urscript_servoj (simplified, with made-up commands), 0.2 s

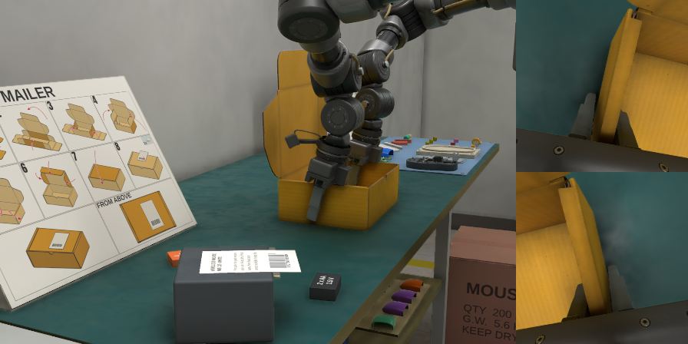R joints 79 25 -118 103 -56 -30 -13, 481 -189 23, 23 0 -97, -4 -100 -1, 18. L joints 81 4 -122 93 -58 -26 -3, 490 60 25, 26 -1 -97, -3 -100 0, 18. Torso joints 902. Base. Camera 87 1289 379, 39 -90 -20, -92 -39 -1
right: servoj([1.3731, 0.4366, -2.0638, 1.8038, -0.9824, -0.5231, -0.2277])
right: rq_move(214)
left: servoj([1.4130, 0.0638, -2.1254, 1.6268, -1.0042, -0.4486, -0.0546])
left: rq_move(212)
set_torso([0.902])
set_base([0.000, 0.000, 0.0000])

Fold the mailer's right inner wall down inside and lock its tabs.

right: servoj([1.3548, 0.4335, -2.0769, 1.8004, -0.9598, -0.5818, -0.2353])
left: servoj([1.4124, 0.0605, -2.1264, 1.6207, -1.0031, -0.4503, -0.0565])
set_torso([0.901])
set_base([0.000, 0.000, 0.0003])
